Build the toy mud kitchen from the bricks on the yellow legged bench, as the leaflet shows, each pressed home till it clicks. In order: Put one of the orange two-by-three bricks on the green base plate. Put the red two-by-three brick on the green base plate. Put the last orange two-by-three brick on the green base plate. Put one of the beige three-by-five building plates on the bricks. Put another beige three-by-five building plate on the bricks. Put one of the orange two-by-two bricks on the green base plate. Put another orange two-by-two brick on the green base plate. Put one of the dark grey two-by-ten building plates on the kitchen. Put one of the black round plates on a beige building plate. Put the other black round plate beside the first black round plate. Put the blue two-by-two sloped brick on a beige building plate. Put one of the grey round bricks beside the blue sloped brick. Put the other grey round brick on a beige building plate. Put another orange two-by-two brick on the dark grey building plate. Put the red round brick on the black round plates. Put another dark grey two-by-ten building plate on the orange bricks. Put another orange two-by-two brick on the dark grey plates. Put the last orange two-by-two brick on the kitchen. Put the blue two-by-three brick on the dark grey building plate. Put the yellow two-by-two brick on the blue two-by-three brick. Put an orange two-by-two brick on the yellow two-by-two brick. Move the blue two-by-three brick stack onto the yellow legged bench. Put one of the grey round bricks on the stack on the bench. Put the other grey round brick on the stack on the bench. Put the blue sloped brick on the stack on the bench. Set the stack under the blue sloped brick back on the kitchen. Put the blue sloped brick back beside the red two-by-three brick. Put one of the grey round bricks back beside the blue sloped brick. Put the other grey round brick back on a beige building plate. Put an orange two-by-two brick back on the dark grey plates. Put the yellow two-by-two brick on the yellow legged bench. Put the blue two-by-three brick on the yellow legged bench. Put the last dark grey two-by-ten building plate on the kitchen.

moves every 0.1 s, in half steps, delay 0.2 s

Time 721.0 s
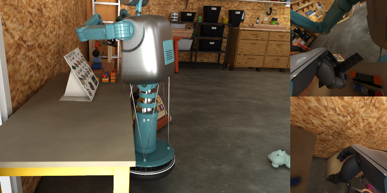C518 R431547794500600500413499549059t515510625i521584625m504583625e505544803 L435561740507599490426498433017t516476607i517434608m506455563e402531662

L523606473497572499500e532518536
L520606476497566499500e541534538
L518604479497544499500e537554522
L513598483500520500500e525558506
L507576489e513542499
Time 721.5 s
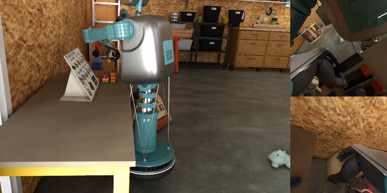C518 R430547794500600500413499549059t515510625i521584625m504583625e505544803 L442589734501599485401499488017t516476607i517434608m506455563e411535672

L502550496
L500526500
L501512502
L500506500
L500504500
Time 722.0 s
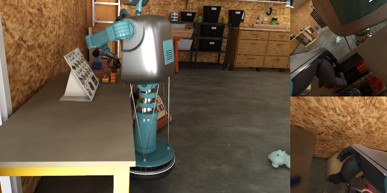C518 R430547794500600500413499549059t515510625i521584625m504583625e505544803 L443603732500599485400499493017t516476607i517434608m506455563e415545672

hold
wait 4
L499500498
hold
hold
hold
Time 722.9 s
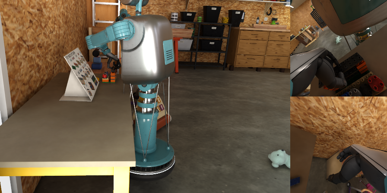C518 R430547794499600500413499549059t515510625i521584625m504583625e505544803 L443604732500599485400499493017t516476607i517434608m506455563e415546672

L502502499498500501500
L502504499497500502500
L500506500496500505500
L500506500
L500504500497502502500
hold
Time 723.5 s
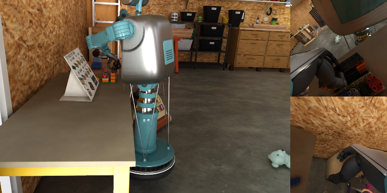C518 R430547794499600500413499549059t515510625i521584625m504583625e505544803 L443605732498599483400496493017t516476607i517434608m506455563e416546673

hold
hold
L500502500
L500504500
L500506500
L500506500
